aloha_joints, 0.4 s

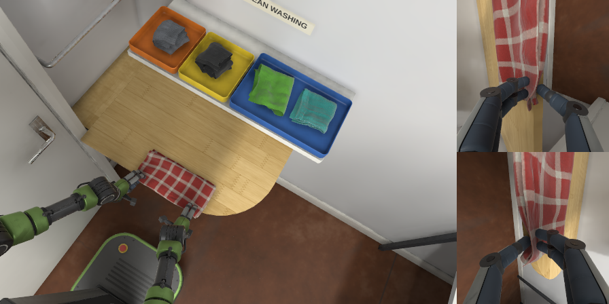R joints -24 -13 72 -6 -47 21, 419 -117 8, 79 8 -61, 60 7 80, 6, tips 0 -11 145, 12 12 147, -12 12 147. L joints -19 -14 73 -3 -46 10, 419 128 8, 78 -14 -61, -60 11 -80, 11, tips 0 14 146, 12 -13 148, -12 -14 147. Torso joints 841. Base. Camera 208 -242 1284, 37 9 -93, 50 -86 11
[-0.324, -0.248, 1.270, -0.045, -0.802, 0.175, 0.09, 0.000, 0.014, 0.146, 0.012, -0.013, 0.148, -0.012, -0.014, 0.147, -0.418, -0.232, 1.254, -0.099, -0.814, 0.370, 0.05, 0.000, -0.011, 0.145, 0.012, 0.012, 0.147, -0.012, 0.012, 0.147, 0.841, 0.000, 0.000, 0.000]

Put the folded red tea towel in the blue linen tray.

[-0.309, -0.221, 1.319, -0.017, -0.994, 0.142, 0.00, 0.000, 0.008, 0.146, 0.012, -0.003, 0.147, -0.012, -0.004, 0.147, -0.387, -0.209, 1.309, -0.037, -1.002, 0.298, 0.00, 0.000, -0.006, 0.146, 0.012, 0.004, 0.147, -0.012, 0.004, 0.147, 0.841, 0.000, 0.000, 0.000]
